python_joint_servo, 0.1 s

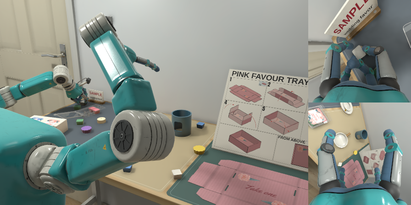R joints 41 121 36 118 -59 87 -68, 338 -305 310, 73 13 -67, 42 -86 28, 126, tips 0 -73 123, 72 0 123, 0 72 123, -72 0 123. L joints 76 57 -41 100 -126 93 -33, 631 277 20, 58 8 -81, 14 -99 0, 21, tips 0 17 124, 28 0 123, 0 -17 123, 17 0 79. Torso joints 200. Base. Camera -323 -848 540, 76 54 -35, 57 -82 -2
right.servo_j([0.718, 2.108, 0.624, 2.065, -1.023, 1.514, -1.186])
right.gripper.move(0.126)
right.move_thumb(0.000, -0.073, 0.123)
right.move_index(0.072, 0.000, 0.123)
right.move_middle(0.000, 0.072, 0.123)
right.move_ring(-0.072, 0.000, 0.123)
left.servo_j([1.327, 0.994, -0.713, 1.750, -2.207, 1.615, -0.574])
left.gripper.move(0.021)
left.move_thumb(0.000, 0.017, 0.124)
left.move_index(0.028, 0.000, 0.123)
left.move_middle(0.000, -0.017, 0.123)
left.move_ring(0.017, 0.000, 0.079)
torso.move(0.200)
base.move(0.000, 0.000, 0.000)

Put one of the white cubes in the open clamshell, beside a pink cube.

left.servo_j([1.341, 1.000, -0.705, 1.747, -2.188, 1.619, -0.596])
left.gripper.move(0.006)
left.move_thumb(0.000, 0.010, 0.121)
left.move_middle(0.000, -0.007, 0.119)
